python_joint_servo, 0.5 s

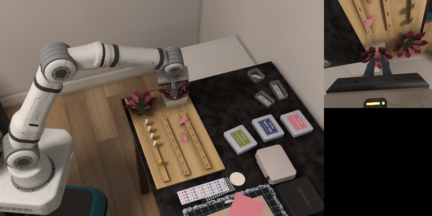R joints -24 25 87 21 62 -87, 570 309 142, -1 34 -94, -98 -21 -7, 20. Torso joints 290. Base. Camera 642 -741 1258, -7 64 -76, 100 9 -2
arm.servo_j([-0.426, 0.442, 1.512, 0.367, 1.077, -1.524])
arm.gripper.move(0.020)
torso.move(0.290)
base.move(0.000, 0.000, 0.000)

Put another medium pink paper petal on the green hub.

arm.servo_j([-0.373, 0.269, 2.076, 1.215, 0.911, -2.128])
arm.gripper.move(0.017)
